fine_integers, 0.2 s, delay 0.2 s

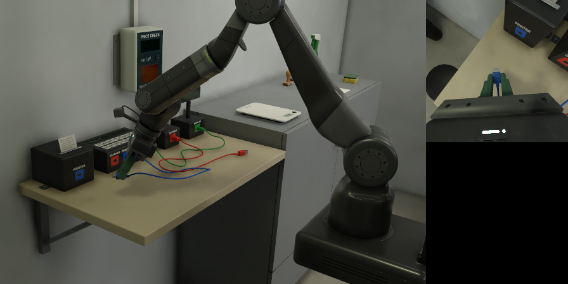R 651 190 72, 35 31 -88, 65 -76 0, 16. Camera -220 1129 616, 50 -80 -33, -84 -55 5
65143,19003,7225,-27175,-9983,-6737,1572

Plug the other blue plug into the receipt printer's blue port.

68324,20781,6653,-29010,-5823,-7252,673
